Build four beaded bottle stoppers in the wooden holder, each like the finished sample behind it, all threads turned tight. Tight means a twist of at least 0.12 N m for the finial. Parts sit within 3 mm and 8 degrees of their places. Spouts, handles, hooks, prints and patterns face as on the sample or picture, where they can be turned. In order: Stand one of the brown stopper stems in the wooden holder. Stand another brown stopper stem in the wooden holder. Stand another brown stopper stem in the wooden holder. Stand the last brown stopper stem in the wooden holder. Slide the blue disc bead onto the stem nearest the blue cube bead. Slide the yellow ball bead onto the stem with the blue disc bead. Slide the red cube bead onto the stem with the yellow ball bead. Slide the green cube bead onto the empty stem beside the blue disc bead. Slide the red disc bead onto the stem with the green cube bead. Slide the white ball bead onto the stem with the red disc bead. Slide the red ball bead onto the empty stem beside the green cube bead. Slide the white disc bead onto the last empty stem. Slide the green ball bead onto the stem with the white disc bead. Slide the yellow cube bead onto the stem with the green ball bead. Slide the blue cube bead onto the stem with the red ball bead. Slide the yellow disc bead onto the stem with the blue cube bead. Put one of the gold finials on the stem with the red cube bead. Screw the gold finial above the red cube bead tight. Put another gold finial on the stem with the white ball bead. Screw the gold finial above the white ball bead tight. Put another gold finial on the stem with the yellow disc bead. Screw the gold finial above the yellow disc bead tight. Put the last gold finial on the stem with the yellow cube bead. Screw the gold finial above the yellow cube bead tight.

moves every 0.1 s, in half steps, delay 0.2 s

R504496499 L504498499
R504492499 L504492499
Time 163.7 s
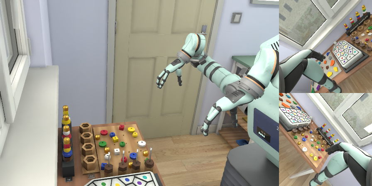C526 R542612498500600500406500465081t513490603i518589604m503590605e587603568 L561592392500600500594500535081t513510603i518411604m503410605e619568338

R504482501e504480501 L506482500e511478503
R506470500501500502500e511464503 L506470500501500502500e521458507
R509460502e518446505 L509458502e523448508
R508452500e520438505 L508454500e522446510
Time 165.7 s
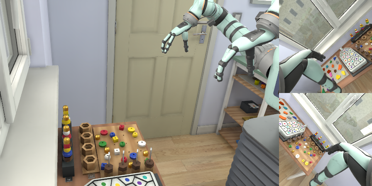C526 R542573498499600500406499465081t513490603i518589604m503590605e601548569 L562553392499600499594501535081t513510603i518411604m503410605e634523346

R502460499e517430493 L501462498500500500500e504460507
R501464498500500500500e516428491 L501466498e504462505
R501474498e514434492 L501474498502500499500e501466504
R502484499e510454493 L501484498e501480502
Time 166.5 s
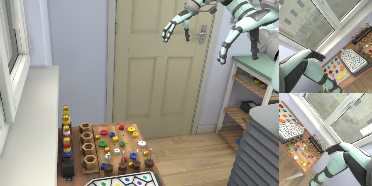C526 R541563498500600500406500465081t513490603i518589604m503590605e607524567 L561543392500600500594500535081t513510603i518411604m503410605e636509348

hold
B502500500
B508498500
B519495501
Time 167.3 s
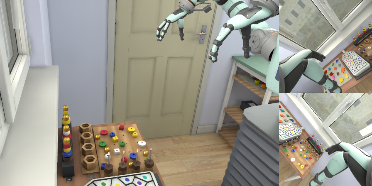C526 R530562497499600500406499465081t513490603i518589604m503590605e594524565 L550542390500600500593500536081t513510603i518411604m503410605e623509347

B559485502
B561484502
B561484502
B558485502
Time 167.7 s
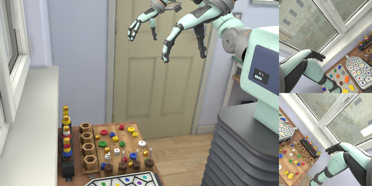C526 R505563493500600500407500464081t513490603i518589604m503590605e574524563 L525543387500600500593500536081t513510603i518411604m503410605e605509345

B554487501
B548488501
B540490501
B530492501
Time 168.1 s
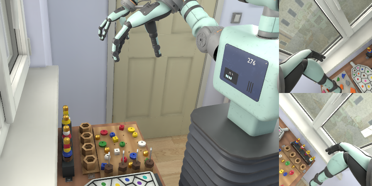C526 R476563489500600500407500464081t513490603i518589604m503590605e542525559 L496543383500600500593500537081t513510603i518411604m503410605e574509340

B519495501
B508498501
R515492502500500500500
hold
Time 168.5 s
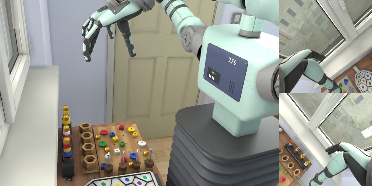C526 R466563487500600500407500463081t513490603i518589604m503590605e532525558 L487543382500600500593500537081t513510603i518411604m503410605e565509339

hold
hold
hold
hold
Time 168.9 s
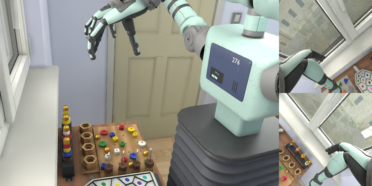C526 R468562488500600500407500463081t513490603i518589604m503590605e532524557 L489542382500600500593500537081t513510603i518411604m503410605e565509339

hold
hold
hold
hold
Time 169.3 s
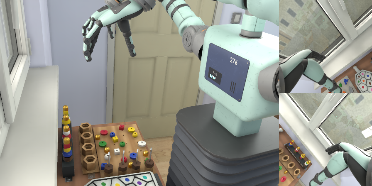C526 R467562488500600500407500463081t513490603i518589604m503590605e532524557 L488543382500600500593500537081t513510603i518411604m503410605e565509339

hold
Ri501500500
Ri502500500m501500500
Rm502500500
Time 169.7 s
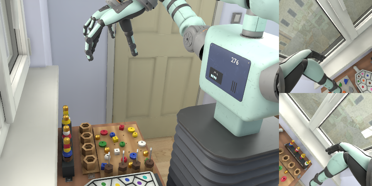C526 R468562488500600500407500463081t513490603i518589604m503590605e532524557 L488543382500600500593500537081t513510603i518411604m503410605e565509339

hold
hold
hold
hold
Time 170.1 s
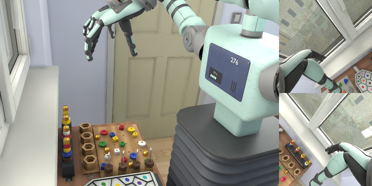C526 R468562488500600500407500463081t513490603i520589604m505590605e532524557 L488543382500600500593500537081t513510603i518411604m503410605e565509339

R506512486500496500500t500502501i500495501m500498500
R512530468501492502500t500507501i500490501m500492500
R517546449501486502500t500512501i500486501m500488500
R521562434500480500500t500512501i500488500m500488500
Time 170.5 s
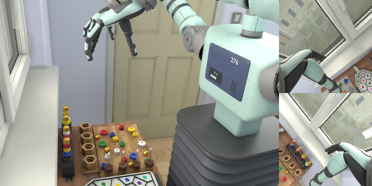C526 R468565486500600500408500461081t513490604i520586605m505589605e532523556 L488543382500600500593500537081t513510603i518411604m503410605e565509339

R523570427498478501500i500489500m500488500
R522572425498478501500t500506499i500496500m500489500
R522572425498478501500t500503498i500496500m500495500e451480431
R523572427498476501500t500507499i500497500m500495500e440508442
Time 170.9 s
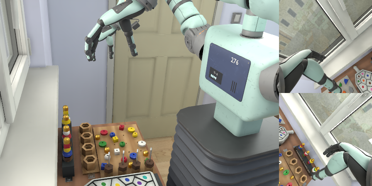C526 R472581469500600501415500447054t513504605i520570606m505572605e527510541 L488543382500600500593500537081t513510603i518411604m503410605e565509339

R524574429498476501500t500503500i500496500e433528446
R521572428498478501500t501516499i500489499m500489498e432536442
R523572427498478501500t500503500i500499500m500499500e434546442
R524570429498478499500t500511498i500497499m500496499e432582465
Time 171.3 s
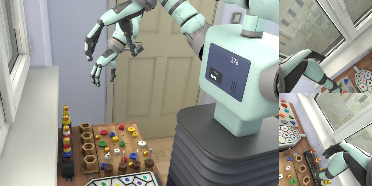C526 R476596455499600501424500434045t513509605i520567606m505567605e517512531 L488543382500600500593500537081t513510603i518411604m503410605e565509339

R515546452498484499500t499496500i500505500m500505501e450582493
R505516482e479544506
Re495512504
Rm500501500
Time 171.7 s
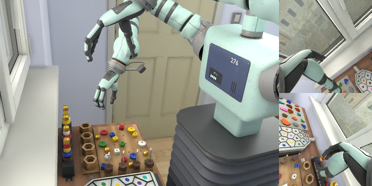C526 R480609443500600501434501425039t513515604i520566605m505566605e503526523 L488543381500600500593500537081t513510603i518411604m503410605e565509339

hold
R502496499
hold
hold
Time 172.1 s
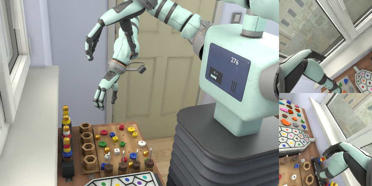C526 R480609443500600500434500425042t512512604i520567605m505567605e503527524 L488543382500600500593500537081t513510603i518411604m503410605e565509339

hold
hold
hold
R501496504501500502500
R488488518502504506500
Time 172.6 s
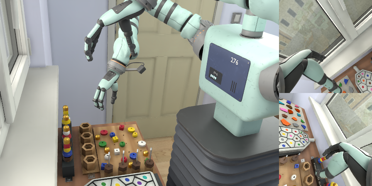C526 R480609443500600500434500425042t512512604i520567605m505567605e503527524 L488543382500600500593500537081t513510603i518411604m503410605e565509339

R469474544505510511500
R451460576511514518500
R443446608515520523500
R444438632517526522500e560486581
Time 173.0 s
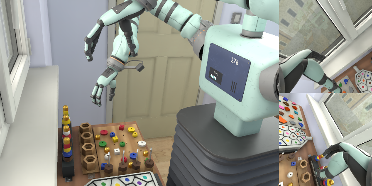C526 R475605450494600503430498428042t512512604i520567605m505567605e508525531 L488543381500600500593500537081t513510603i518411604m503410605e565509339

R453438650516528518500e573498589
R473450655514528513500e578524599
R497472642510526506500e575556597
R517498618503520497500e566586587
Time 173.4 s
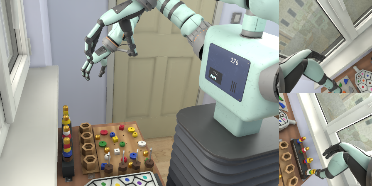C526 R462593480481597516419494442042t512512604i520567605m505567605e523526552 L488543382500600500593500537081t513510603i518411604m503410605e565509339

R533526578499508488500e551614571
R544544529493494481500e527632544
R549554482490480478500e505640519 Le500500500
R550552442488468480500e483640492
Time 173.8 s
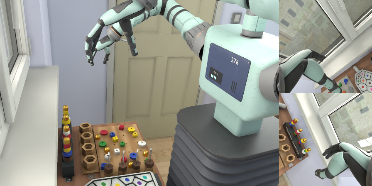C526 R467595502488598517413498451042t512512604i520567605m505567605e535551568 L488543382500600500593500537081t513510603i518411604m503410605e565509339

R549542415487460485500e470630473
R546528406487456489500e464610460
R543516411488458493500e464592454
R537506425491464496500e467566457
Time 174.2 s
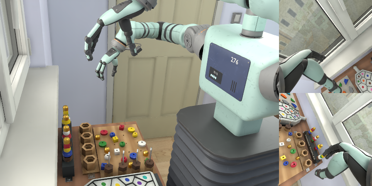C526 R477606489498600506429503430042t512512604i520567605m505567605e530579563 L488543382500600500593500537081t513510603i518411604m503410605e565509339

R528500446493474498500e474542466
R517496472496486499500e486522481
R508496492e495508491
hold
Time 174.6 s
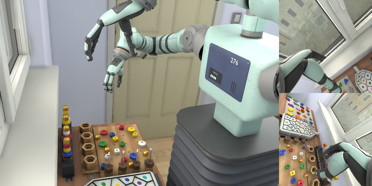C526 R484608474500600500448500415042t512512604i520567605m505567605e524589556 L488543382500600500593500537081t513510603i518411604m503410605e565509339

hold
hold
hold
hold
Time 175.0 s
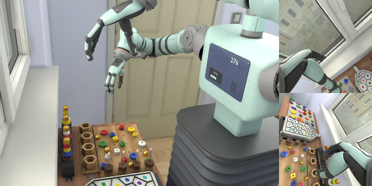C526 R485608474500600500449500414042t512512604i520567605m505567605e524590556 L488543382500600500593500537081t513510603i518411604m503410605e565509339

R504494499
hold
hold
R504510484502500499500
R504526470
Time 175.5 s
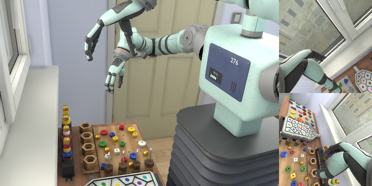C526 R485608473500600500448500414042t512512604i520567605m505567605e524589556 L488543382500600500593500537081t513510603i518411604m503410605e565509339

R501544452
R500560435e484564442
R503566429e490572434
R504566426e495568433
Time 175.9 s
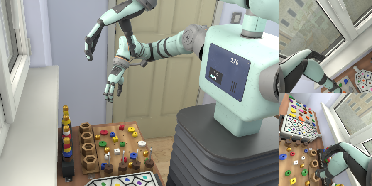C526 R484618464501600501448501414042t512512604i520567605m505567605e520598548 L488543382500600500593500537081t513510603i518411604m503410605e565509339

R503566424e497564430
R503562422e500558427
R503550416
R504536410
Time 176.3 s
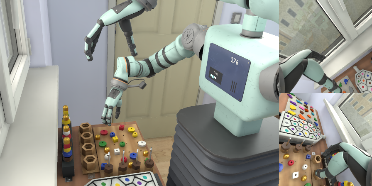C526 R485631449501600501448501414042t512512604i520567605m505567605e520609536 L488543382500600500593500537081t513510603i518411604m503410605e565509339

R504518410
R502504418
R502498441
R503496466
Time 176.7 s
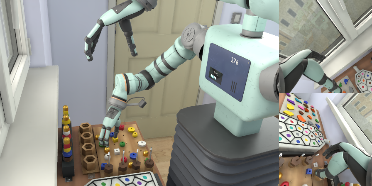C526 R485639430501600501448501414042t512512604i520567605m505567605e517616519 L488543382500600500593500537081t513510603i518411604m503410605e565509339

R502496485
hold
hold
hold
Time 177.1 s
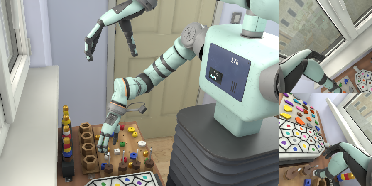C526 R485639423500600501448501414042t512512604i520567605m505567605e515617510 L488543382500600500593500537081t513510603i518411604m503410605e565509339

hold
hold
R501514504500502500500t501503500i500499500m500499500
R499532504t501507499i500497500m500497499
R499548504500502500500t500503500i500499500m500499500
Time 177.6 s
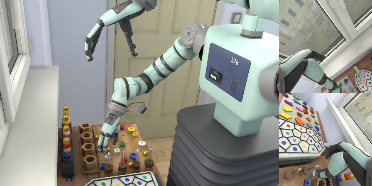C526 R485639423500600501448501414042t512512604i520567605m505567605e515617510 L488543382500600500593500537081t513510603i518411604m503410605e565509339

R501560502t500499500
R502566499
R502566501
R502548501
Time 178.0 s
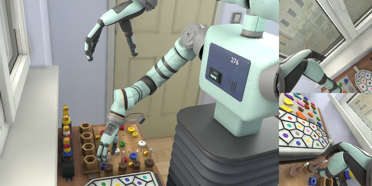C526 R484651424501600501447501415038t513515604i520566605m505566605e519620511 L488543382500600500593500537081t513510603i518411604m503410605e565509339

R502528501
R502512501
hold
hold
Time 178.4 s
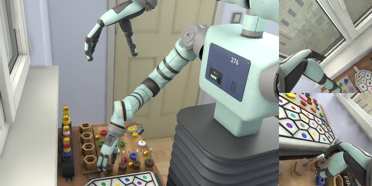C526 R484661424500600501447501415039t513514604i520566605m505566605e522622512 L488543382500600500593500537081t513510603i518411604m503410605e565509339

R502496499
Rt500502500i500497500m500497500
Rt500504500i500495500m500495500
Rt500504500m500495500
Rt500504500i500495500m500495500
Rt500504500i500496500m500495500
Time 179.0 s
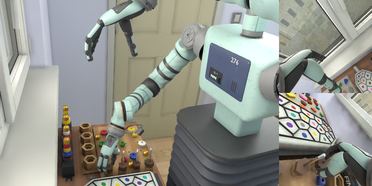C526 R484661424500600501447501415033t513517604i520562605m505562605e523623512 L488543382500600500593500537081t513510603i518411604m503410605e565509339

Ri500496500m500496500
Rt500504500
hold
Rt501509498i500497499m500496498
Rt501513497i499495499m500494498
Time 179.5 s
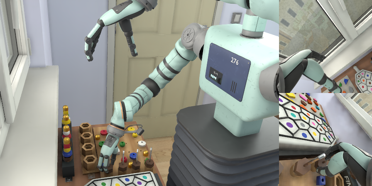C526 R484661424500600501447501415027t513519605i520558605m505558605e523623512 L488543382500600500593500537081t513510603i518411604m503410605e565509339

R502496501
R502484499t501513497i499493499m500493498
R500468500i500492498m500492498
R501454502
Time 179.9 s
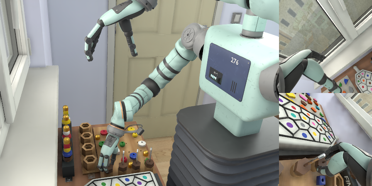C526 R484660424500600501447501415025t513520604i519558605m505558605e522622512 L488543382500600500593500537081t513510603i518411604m503410605e565509339

R501448504
R494462516500502500500
R485482533500504500500e500496521
R474494555500506500500i499494499m499494498
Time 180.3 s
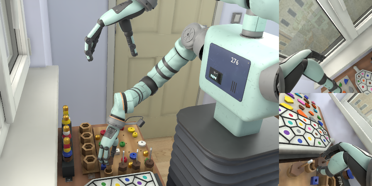C526 R484652424500600501447501415024t513520604i520557605m506557605e520621512 L488543382500600500593500537081t513510603i518411604m503410605e565509339

R463496575500508500500
R458496587500508500500t501512497i499495499
R457498591500508500500
R457498591500510500500t501511498
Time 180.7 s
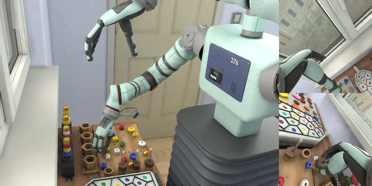C526 R476651440500600500442501418025t513520604i520557605m505557605e521617525 L488543382500600500593500537081t513510603i518411604m503410605e565509339

R457498589500510500500
R457498589501508502500m500495498
R457496589501508502500e513474544
R457496589500510500500t500510498i499495499
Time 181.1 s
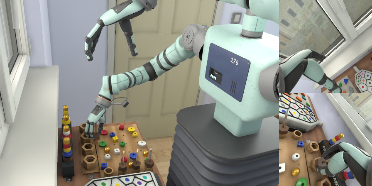C526 R467651458501600500437500422025t513520605i520557605m505557605e522612535 L488543382500600500593500537081t513510603i518411604m503410605e565509339

R457498589502510499500t500509498i499496499
R459498584502508499500m500496499
R465496574501508502500
R476496555501506502500i500496499
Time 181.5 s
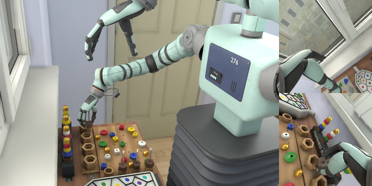C526 R457651478501600500432501427025t513520605i520557605m505557605e525606545 L488543382500600500593500537081t513510603i518411604m503410605e565509339

R486496533t500510498i500495499m500495498
R496496514502502499500
hold
hold
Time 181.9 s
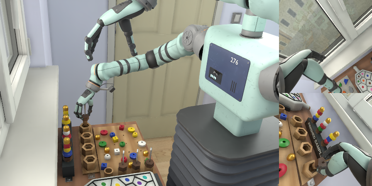C526 R451651489500600500430500429025t513520605i520557605m506557605e525602549 L488543382500600500593500537081t513510603i518411604m503410605e565509339

hold
hold
hold
R502504499501502502500
R502512499501504502500
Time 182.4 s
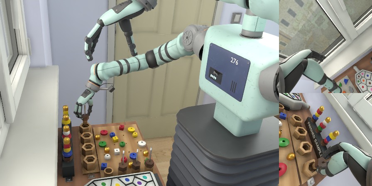C526 R451651489501600500429501429025t513520605i520557605m506557605e525601549 L488543382500600500593500537081t513510603i518411604m503410605e565509339

R502520499
R502526499
R502528499500500500500
R502526499
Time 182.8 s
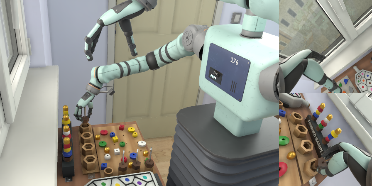C526 R451656489500600501428501431025t513520605i520557605m506557605e526604548 L488543382500600500593500537081t513510603i518411604m503410605e565509339

R504518499t501510498
R504508499
R502506499
R502504499
